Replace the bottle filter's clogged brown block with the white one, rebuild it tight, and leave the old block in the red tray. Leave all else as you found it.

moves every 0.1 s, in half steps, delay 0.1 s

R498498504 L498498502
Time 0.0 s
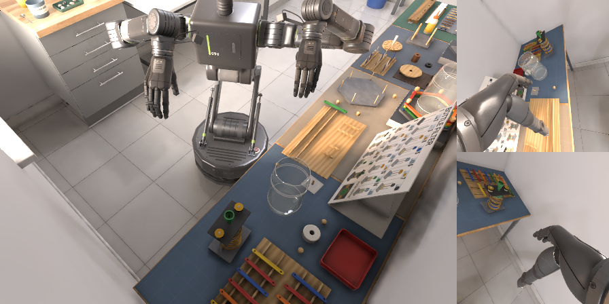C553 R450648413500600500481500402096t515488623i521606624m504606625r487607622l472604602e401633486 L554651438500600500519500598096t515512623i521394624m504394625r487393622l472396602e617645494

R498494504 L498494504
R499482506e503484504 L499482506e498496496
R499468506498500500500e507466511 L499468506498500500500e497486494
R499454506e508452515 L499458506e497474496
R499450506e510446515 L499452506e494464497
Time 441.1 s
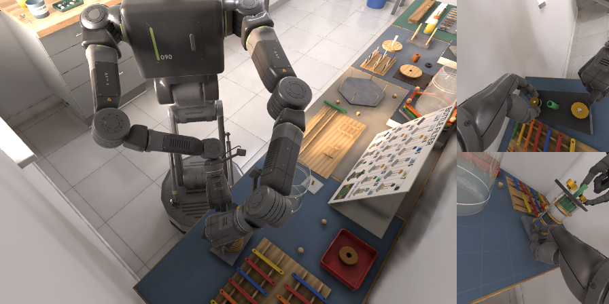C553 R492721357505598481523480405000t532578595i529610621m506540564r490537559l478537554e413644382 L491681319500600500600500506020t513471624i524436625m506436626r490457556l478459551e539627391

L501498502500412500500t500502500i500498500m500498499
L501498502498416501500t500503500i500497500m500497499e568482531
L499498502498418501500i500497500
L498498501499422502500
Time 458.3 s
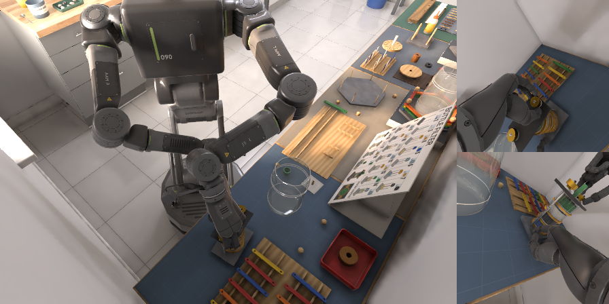C553 R492721357505598481523480405000t532578595i529610621m506540564r490537559l478537554e413644382 L492682318499600499425500567029t515475624i524431625m506431625r490460564l478460557e535625389

L497498503502438499500r500500502l500500502
L499500504
L501500502501496498500
Ll501501501
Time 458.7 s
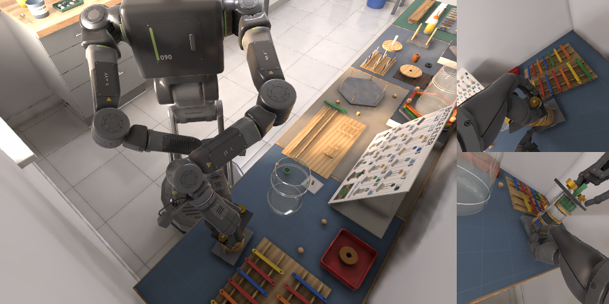C553 R492721357505598481523480405000t532578595i529610621m506540564r490537559l478537554e413644382 L492682319500600500414500551029t515475624i524431625m506431625r490460566l478460558e527626387

hold
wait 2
Lt500499500i500501500m501502500l500500501
Ri499491503 L501498502500502500500t500496500i500503500m501505500
Lm500505500
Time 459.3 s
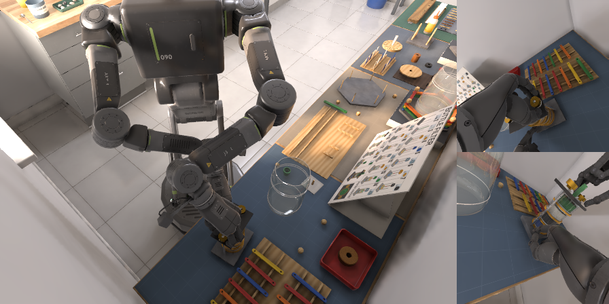C553 R492721357505598481523480405000t532578595i529610621m506540564r490537559l478537554e413644382 L492682319500600500415500552027t515474624i524432625m507433625r490460566l479461560e527626387

L502498501500508500500t500496500i500503500m500505500e514492504
L502498501500542500500t500497500i500503500e544486508
L502498501500582500500t500501500i500503500
L501498502500606500500t501495499i500501500m500502499r500500499l500500499
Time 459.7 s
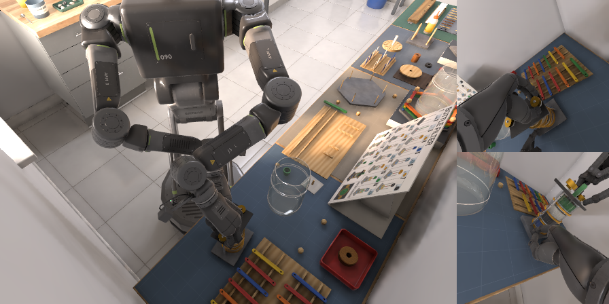C553 R492721357505598481523480405000t532578595i529610621m506540564r490537559l478537554e413644382 L492682319500600500432500573021t515472624i524435625m506437625r490460566l479461560e535624389

L501498502499608502500t501488497i499503499m500505498r500500497l500500497
L499498502499610502500t502484495i499506498m499507497l501500497e582488535
L498498501500608500500t500486496i499508498r500500497
L498498501500600500500t500486496i499510497m500508497r500500497l501499498e548484523
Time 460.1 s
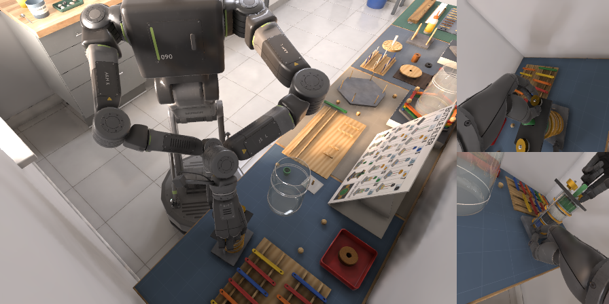C553 R492721357505598481523480405000t532578595i529610621m506540564r490537559l478537554e413644382 L492682319500600500501500600018t516469623i524434625m506438625r490460563l479461557e551622395

L498498501499590502500t499487496m500508497l500500498e531482515
L498498501499582502500r500500497l500500498
L499498502500580500500r500500497l500500498
L499498504502576501500
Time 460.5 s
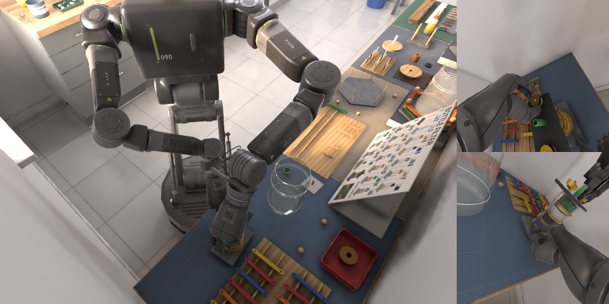C553 R492721357505598481523480405000t532578595i529610621m506540564r490537559l478537554e413644382 L492682318500600499556500583017t516469624i524434625m506439625r490460560l479460554e556621398

Ri500491503 L499498504502578501500r500499497l500499498
L497498503502582501500
L498498501502582501500
L497500503502582501500t499487496r500499499l500499498
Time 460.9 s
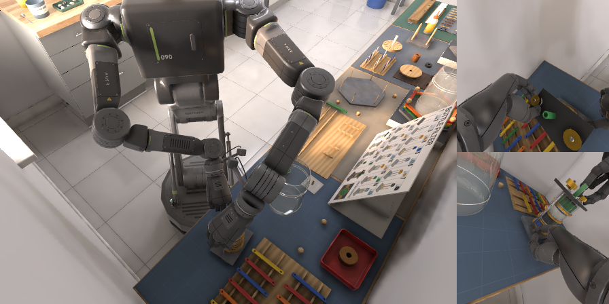C553 R492721357505598481523480405000t532578595i529610621m506540564r490537559l478537554e413644382 L492682318500600500591500542017t516469624i524434625m506439625r490459557l478459553e549626395

L499500504500580500500
L499500504500574500500
L499498504500548500500t499487496r499499499
Ri499491503
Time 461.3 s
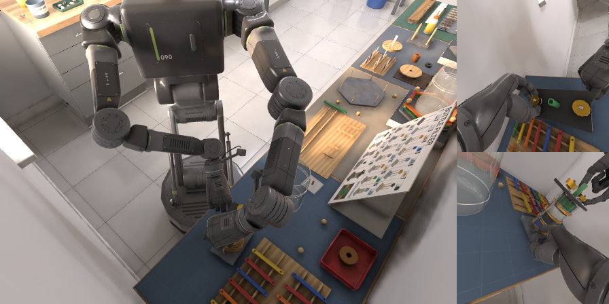C553 R492721357505598481523480405000t532578595i530610621m506540564r490537559l478537554e413644382 L492682318499600500600501496017t515469624i524435625m506439625r490458557l478458551e533626388

hold
Ri498491503
hold
hold
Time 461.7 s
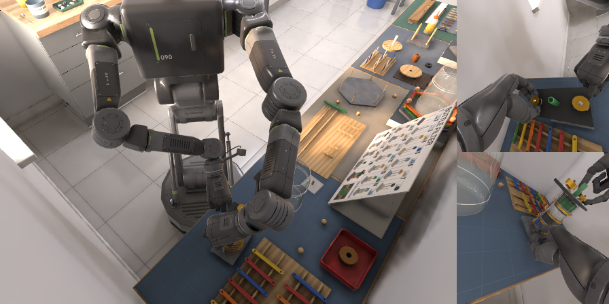C553 R492721357505598481523480405000t532578595i529610621m506540564r490537559l478537554e413644382 L492682319499600500600501495017t515469624i524435625m506439625r490458556l478458551e532626388

hold
hold
Ri498492502 Lt500490497i499507498m500505498r500499500
L501500502501492498500t500496499i500502499m500502499
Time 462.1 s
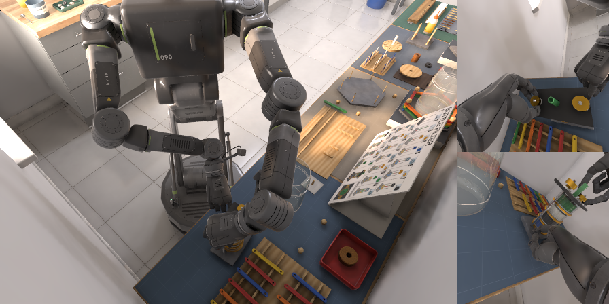C553 R492721357505598481523480405000t532578595i529610621m506540564r490537559l478537554e413644382 L492682318499600500600501495017t515469624i524435625m506438625r490458556l478458551e532626388

L501500502501466498500t500501500i500499500m500499500r500501500
L501500502501440498500t500501500i500499500m500499500r500501500
Ri499491503 L503498505498424499500t500502500i500498500m500499500
L503498505498418499500t500503500i500498500m500500499e583490537
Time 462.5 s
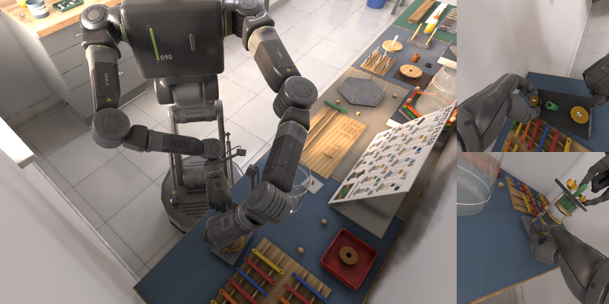C553 R492721357505598481523480405000t532578595i528610621m506540564r490537559l478537554e413644382 L492682318501600500596499528022t514471624i524433625m506434626r490458556l478458551e545627393

L501498504498416501500i500497500m500500499
L498498501499422502500
L496498501499448502500i500499500
Li500501500
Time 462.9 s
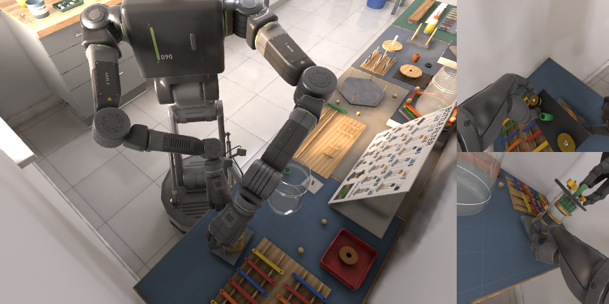C553 R492721357505598481523480405000t532578595i529610621m506540564r490537559l478537554e413644382 L492682319500600500571500570026t514473624i524430625m506433625r490458556l478458551e554623397

Li500503500
hold
hold
Ri499491504 Lm500501499
hold
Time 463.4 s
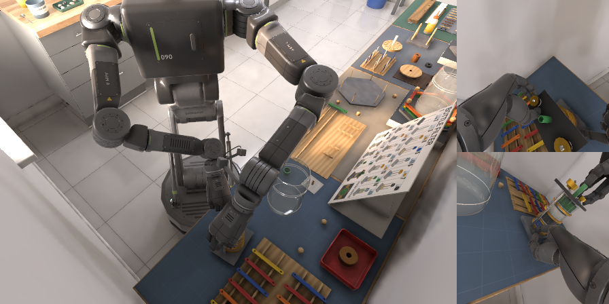C553 R492721357505598481523480405000t532578595i529610621m506540564r490537559l478537554e413644382 L492682319500600500570500571025t514473624i524433625m506434625r490458556l478458551e554623397

L497496503
Ri499492503 Lm500501500
Ri499491503 Lm500502500
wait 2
Ri499491502 L498498501t501497501i499504501m501499501r500501510l501503509
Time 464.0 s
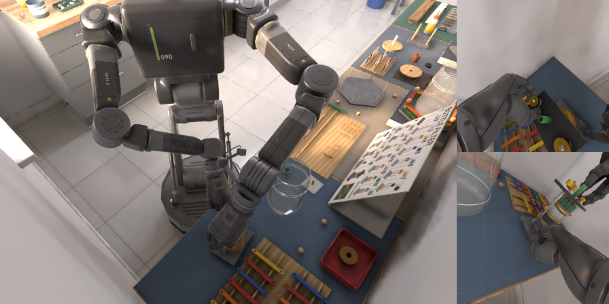C553 R492721357505598481523480405000t532578595i528609622m506540564r490537559l478537554e413644382 L492682319500600500570500571025t514473624i524433625m506434625r490458556l478458551e555623398

L498498501500502500500
Ri500492502 L496498499t501497500i499504500m501498500r500501508
L498498499500508500500t501498499i499502499m500502499l500500502
L498498499500532500500t501493497i499503498m500505498r500500498l500499498
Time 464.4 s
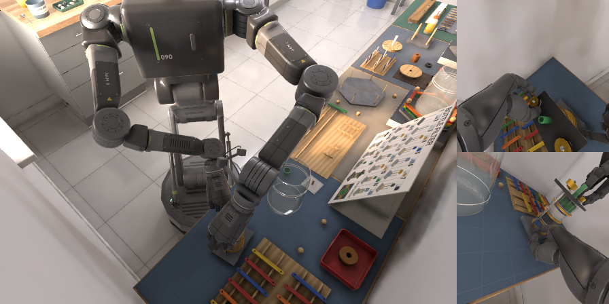C553 R492721357505598481523480405000t532578595i529609621m506540564r490537559l478537554e413644382 L492682319500600500574500568022t515471624i523435626m507433625r490460566l479461559e554624397

L498498499500558500500t501492498r500500497l501500497
Ri499493502 L498498499500574500500t500492498i500505499m500505499l501499497
L498496501498578499500t499491498i500506499r500500497l501499497
L498498501498580499500r500500497
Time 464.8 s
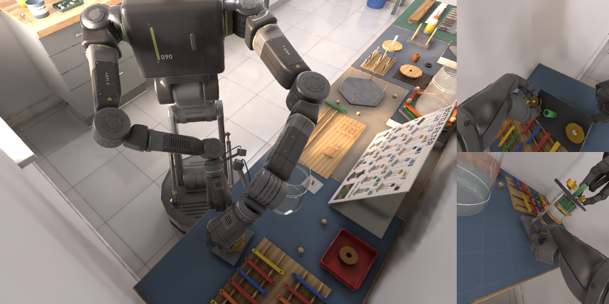C553 R492721357505598481523480405000t532578595i529610621m506540564r490537559l478537554e413644382 L492682318500600500595500532019t516470624i524436625m507436625r490460563l479460556e546627393

L498498501500576500500t498490498m500505499l500500498
L495496503500552500500r500500497l500500498
Ri499492503 Lt498488497i499506498m499506498l500500498
L499498502t499485495i499506498r500499497l500499498
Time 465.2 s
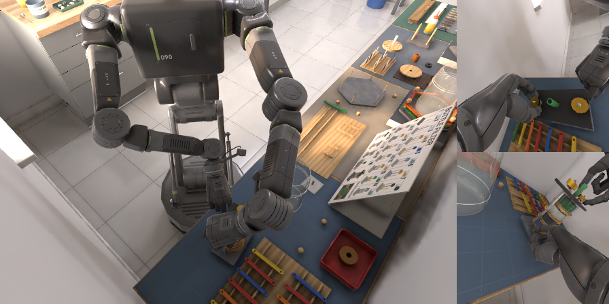C553 R492721357505598481523480405000t532578595i529610621m506540564r490537559l478537554e413644382 L492682318499600500600501495018t516471624i524437625m506437625r490460559l479460553e532626388

Lt499483494i499506498m500506497l500499498
Lr500499498
Lt500491498i499504499m500504499r500500499
L498496501500502500500t500500501i500501500m499501500r500501501l500501501
Lt500502500i500499500m499500500
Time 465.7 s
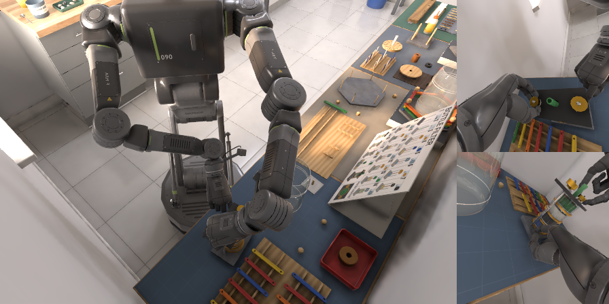C553 R492721357505598481523480405000t532578595i529610621m506540564r490537559l478537554e413644382 L492682318500600500600500496018t516470624i524437625m506436625r490459557l478459552e531626388

Ri499491503 L498498501500500500500t500502500i500499500m500499500r500500501
L499492502t500502500i500498500m500497500
L499480502t500502500i500497500m500497500
L501458502t500507500i500492500m500492500r500500502l501500502
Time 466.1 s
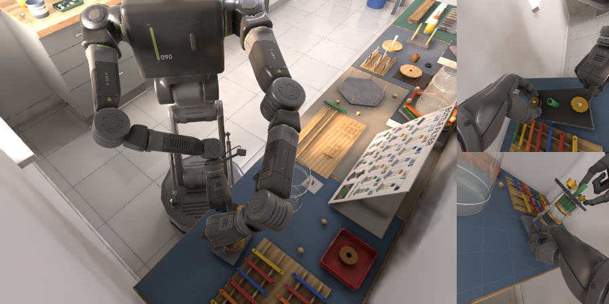C553 R492721357505598481523480405000t532578595i529610621m506540564r490537559l478537554e413644382 L492681318500600500600500495023t516473625i524435625m505434625r490460558l478460553e532625388

L501436504500498500500t499508500i500491500m501491500r500500504l501502503
L506430510500490500500i500492500r500501504l501501505
L515444523500478500500r500502503
L524470535500466500500r500500502l500500503
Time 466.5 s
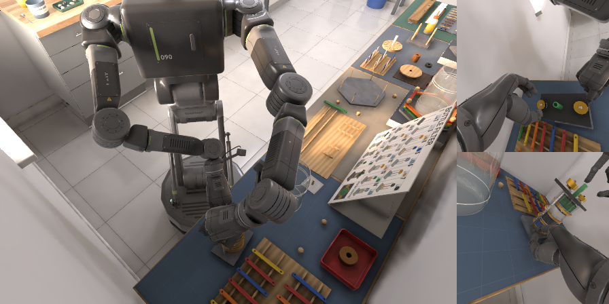C553 R492721357505598481523480405000t532578595i529610621m506540564r490537559l478537554e413644382 L492670319500600500600500500040t515481625i524426625m506425625r490460562l479461557e540621390

Ri498490504 L528486541500460500500t500501500r500500502
L528496543500460500500
L526498540500460500500r500500502l500500501
Ri499491503 L524498540500460500500e569494550
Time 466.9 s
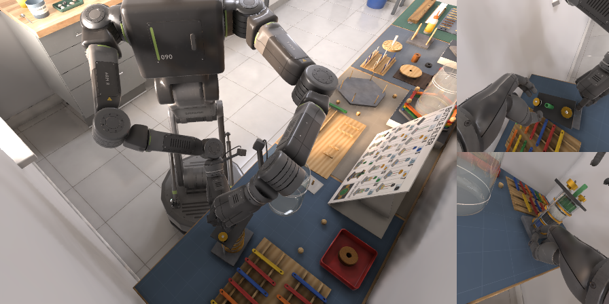C553 R492721357505598481523480405000t532578595i528610622m506540564r490537559l478537554e413644382 L498667327500600499597500526042t515482625i524425625m506425625r491461564l479461559e559623400

Ri499490503 L524498540502460501500r500499501e563490550
L526498540502460501500e555490548
Ri500491503 L526498540500460500500e551490549
Ri500492502 L526498540500460500500e548488551
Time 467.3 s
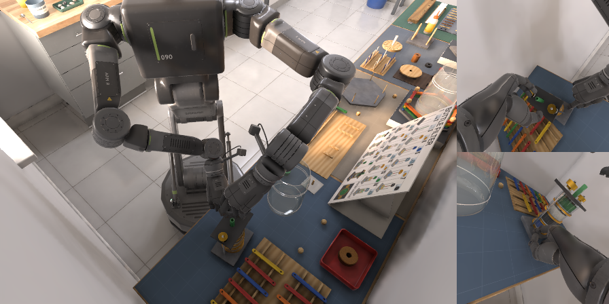C553 R492721357505598481523480405000t532578595i528610622m506540564r490537559l478537554e413643382 L504667335500600500586500552042t515482625i524425625m506425625r491460566l479461559e570621410

L525496538499460502500
L527496538500460500500
Ri499491503 L527496538500460500500
L524498540502460501500
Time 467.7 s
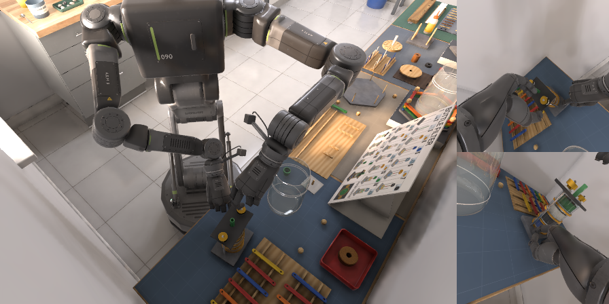C553 R492721357505598481523480405000t532578595i529610621m506540564r490537559l478537554e413644382 L510667342500600499568501573042t515482625i524425625m506425625r491460566l479461559e578619420

L524498540502458501500
L527498538500460500500
L527498538500460500500
L527498538500460500500
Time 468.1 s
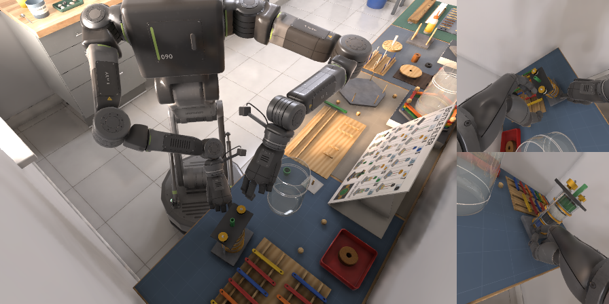C553 R492721357505598481523480405000t532578595i529610621m506540564r490537559l478537554e413644382 L516667350500600499545501589042t515482625i524425625m506425625r491460566l479461559e583618428

Ri500490503 L524496540502458501500
L525496538502458501500
L527498538500460500500
L527498538501460498500
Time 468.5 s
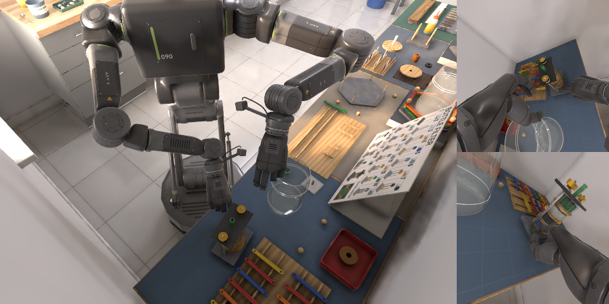C553 R492721357505598481523480405000t532578595i529610621m506540564r490537559l478537554e413644382 L521666358499600499518501598042t515482625i524425625m506425625r491460566l479461559e586618434

L526498540501460498500
L525496538500460500500
L527498538500460500500e509492521
Ri499491503 L527498538502460501500
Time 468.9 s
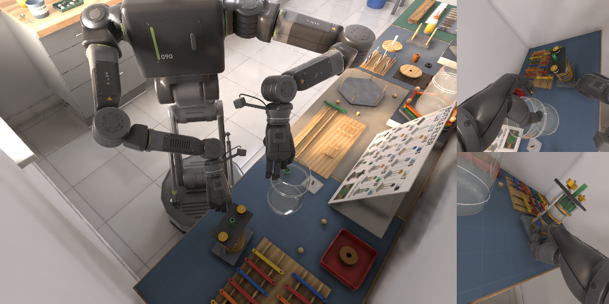C553 R492721357505598481523480405000t532578595i529610621m506540564r490537559l478537554e413644382 L527666365500600499491501600042t515482625i524425625m506425625r491460566l479461559e588617439

L527498538502460501500
L525498538502460501500
Ri498490503 L525498538501460498500
L525498538501460498500
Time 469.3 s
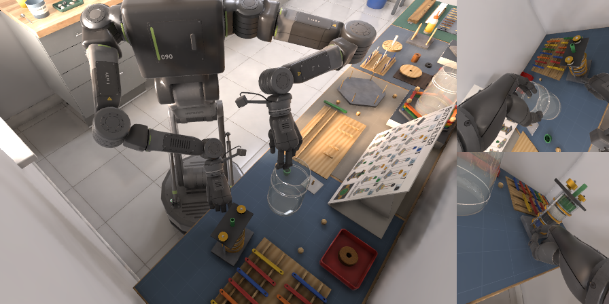C553 R492721357505598481523480405000t532578595i529610621m506540564r490537559l478537554e413644382 L533666373499600499463500593042t515482625i524425625m506425625r491460566l479461559e589617442

L525498538501460498500
L527498538502460501500
Ri499491503 L527500538502460501500
L527512536502460501500
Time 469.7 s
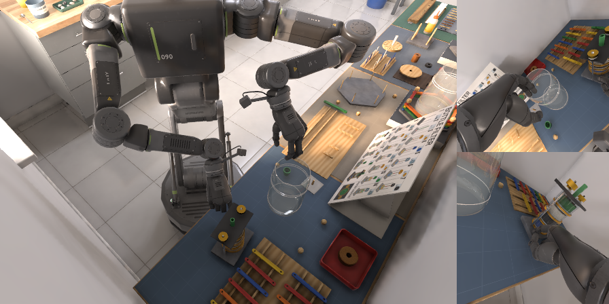C553 R492721357505598481523480405000t532578595i528610621m506540564r490537559l478537554e413644382 L538666381499600499439500579042t515482625i524425625m506425625r491460566l479461559e590617444

L525530536501462498500
L522554533501466498500
L516584525500472500500e497524503
L511604520500478500500e496528499
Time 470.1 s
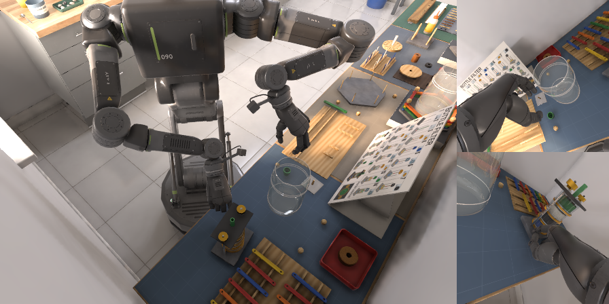C553 R492721357505598481523480405000t532578595i528610621m506540564r490537559l478537554e413644382 L543674388500600499421500561042t515482625i524425625m506425625r491460566l479461559e590620445

L510614517500482500500
L510612515500482500500
L510610515500482500500
L508596515500484500500
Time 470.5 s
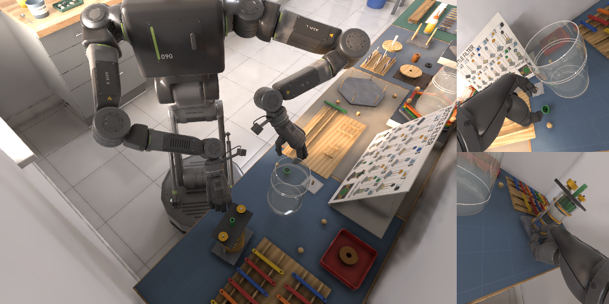C553 R492721357505598481523480405000t532578595i528610621m506540564r490537559l478537554e413644382 L546700392499600499412500548042t515482625i524425625m506425625r491460566l479461559e588628444

Ri500491503 L505570512501490498500
L504540507501494498500
L501518502
hold
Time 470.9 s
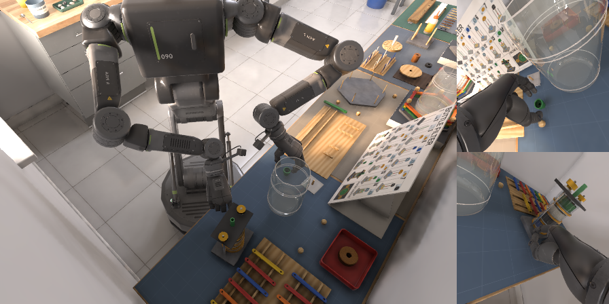C553 R492721357505598481523480405000t532578595i529610621m506540564r490537559l478537554e413644382 L547710394500600500410500544042t515482625i524425625m506425625r491460566l479461559e586633443

L498498499
hold
hold
hold
Ri499491503
L499498498
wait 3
L504506501
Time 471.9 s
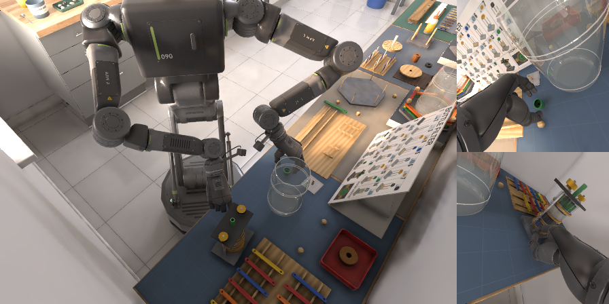C553 R492721357505598481523480405000t532578595i529610621m506540564r490537559l478537554e413644382 L547710393500600500410500544042t515482625i524425625m506425625r491460566l479461559e586633443

L510514503
Ri498491503 L509522505e501500502
L507526504
L502524501
